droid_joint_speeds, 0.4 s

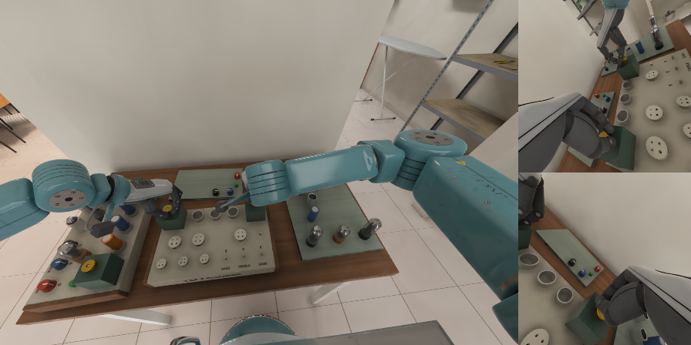R joints 86 21 -93 119 39 -91 95, 442 -18 127, 1 1 -100, 100 7 1, 0, tips 24 50 116, 18 55 125, 3 59 125. L joints 61 67 -63 126 69 -55 11, 427 207 127, -1 -1 -100, -70 72 0, 9, tips 13 -33 123, 21 -51 123, 5 -63 125. Torso joints 314. Base. Head -6 47. Camera 146 -7 550, 68 -7 -73, -11 -99 0

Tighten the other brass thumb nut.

[0.00, 0.00, 0.00, 0.00, 0.00, 0.00, 0.00, 1.00, -0.002, 0.005, 0.003, 0.001, -0.003, -0.001, 0.000, 0.000, 0.000, 0.00, 0.00, 0.00, 0.00, 0.00, 0.00, 0.00, 0.82, 0.000, 0.019, 0.003, 0.000, -0.010, 0.004, 0.001, -0.015, 0.003, 0.000, 0.000, 0.000, 0.000, 0.00, 0.00]
